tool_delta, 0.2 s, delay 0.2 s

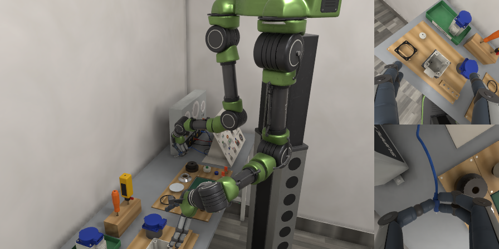R -49 845 1588, 14 99 7, 67 -4 -74, 4, tips 0 -11 128, 12 10 130, -12 10 131. L -65 710 809, -54 84 5, -21 -19 96, 126, tips 0 75 145, 12 -74 147, -12 -74 147. Base. Camera 921, -1 38 93, 100 2 0

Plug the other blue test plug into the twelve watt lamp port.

R601509509501520519496t500507496i500492496m500492496 L500500500 B500500500
